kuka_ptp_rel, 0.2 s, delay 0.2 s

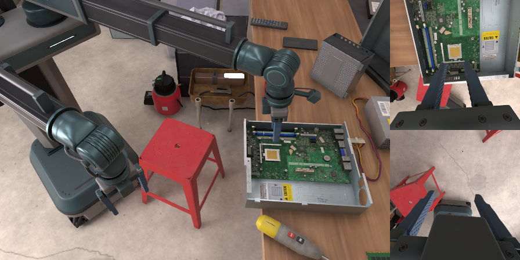R joints -16 145 180 0 -90 16, 749 28 893, 0 0 -100, 0 -100 0, 80. L joints 19 221 204 -3 -84 26, 853 456 895, 8 9 -99, 71 -71 0, 34. Torso joints 643. Camera 1094 -10 1574, -47 35 -81, 64 77 -4

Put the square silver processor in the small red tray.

END
